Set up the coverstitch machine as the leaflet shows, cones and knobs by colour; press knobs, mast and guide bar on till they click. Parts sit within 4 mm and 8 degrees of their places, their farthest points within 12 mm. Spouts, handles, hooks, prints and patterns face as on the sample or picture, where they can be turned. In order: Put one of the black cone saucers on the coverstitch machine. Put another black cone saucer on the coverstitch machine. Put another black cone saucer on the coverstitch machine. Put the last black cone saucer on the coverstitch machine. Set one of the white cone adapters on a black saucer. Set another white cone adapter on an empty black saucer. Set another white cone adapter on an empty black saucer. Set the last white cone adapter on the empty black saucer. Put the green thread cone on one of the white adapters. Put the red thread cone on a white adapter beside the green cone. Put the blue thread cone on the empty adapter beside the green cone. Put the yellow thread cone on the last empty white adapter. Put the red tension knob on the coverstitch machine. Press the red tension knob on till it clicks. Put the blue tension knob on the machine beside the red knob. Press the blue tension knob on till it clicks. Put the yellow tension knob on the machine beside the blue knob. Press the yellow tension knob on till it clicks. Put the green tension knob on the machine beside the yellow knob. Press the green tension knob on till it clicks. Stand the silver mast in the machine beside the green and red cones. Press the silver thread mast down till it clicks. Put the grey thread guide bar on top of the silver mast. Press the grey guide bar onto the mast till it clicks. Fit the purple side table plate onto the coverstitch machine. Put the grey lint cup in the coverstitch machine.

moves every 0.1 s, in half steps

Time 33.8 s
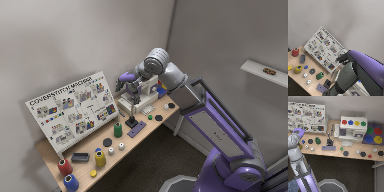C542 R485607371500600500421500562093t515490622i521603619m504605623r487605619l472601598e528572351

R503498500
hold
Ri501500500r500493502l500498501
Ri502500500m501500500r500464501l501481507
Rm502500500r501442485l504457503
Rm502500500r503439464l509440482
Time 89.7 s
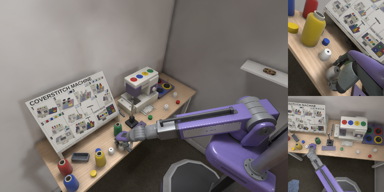C542 R477722377500600500411500547042t515518622i524576623m506576623r491531578l482533570e527662367

Rt500510500i500489500m500490500
Ri500489500m500489500
Rt500498500i500499500m500499500
Rt501504498i499499499m500500499r500500499l501500500
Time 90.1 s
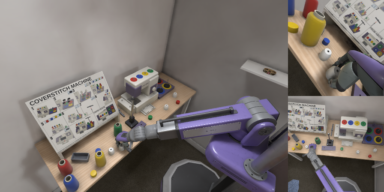C542 R477722377500600500412500547033t515521623i524569623m506569623r491531578l482533570e527662367

Rt501511497i499498499m500499498r500499496l501499497
R501480502t501513496i499495499m500496498l502499496
R502454503t501511497i499494499r500499496
R508424514t501511498i499491499m500493499r500499496l502499496
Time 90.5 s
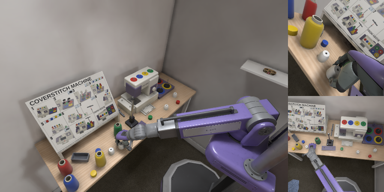C542 R477717378500600500412500547031t515524621i523570623m506570622r492530575l483532566e527659367

R515402526500498500500t501510498r500499496l501499496
R521390542r500499496l501499496
R522390551500496500500t501512497i499493498m500495498r500499496l501499496
R523394558500496500500r500499496l501500496
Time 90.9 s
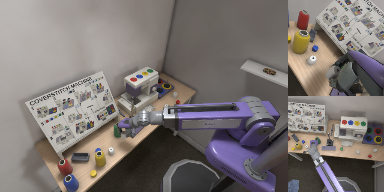C542 R481696386500600500411500545031t515523622i523569623m506568623r492529570l484530561e531643373

R522394564500496500500
R522396567500496500500i500493499r500499496
R522396567t502512497r500500496l500501499
R523396565502496499500
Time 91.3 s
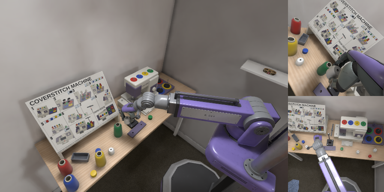C542 R485676398500600500410500543030t515523622i524569623m506568622r492528567l484531557e536626383

R525396567
R529400569499496498500r500500497
R533404571
R539412579500496500500
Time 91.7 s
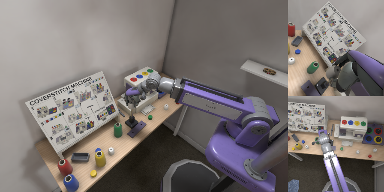C542 R490657411500600499409501540030t515523622i525569623m506568622r492528565l483531557e540611394

R542424586
R547442598
R547460605500498500500
R548476613
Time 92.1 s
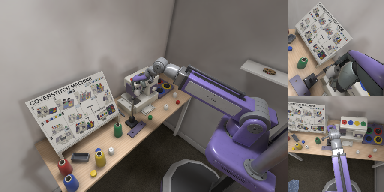C542 R499646431500600499408500539030t515523622i525569623m506568622r492528565l483531557e547601409

R547488615500498500500
R546494617
R545496615503498500500
R546496614
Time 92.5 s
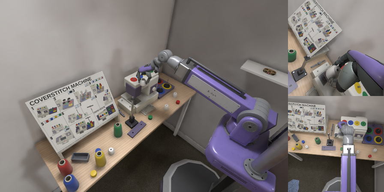C542 R507645453500600500407500537030t515523622i525569623m506568622r492528565l483531557e553600428

R547498615
R547498615500498500500
R547498615
R549498614
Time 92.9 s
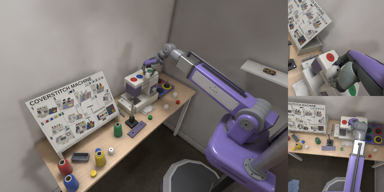C542 R516645476500600499407500536030t515523622i525569623m506568622r492528565l483531557e559599448

R551500613
R552500612
R552500612502498499500
R551504610
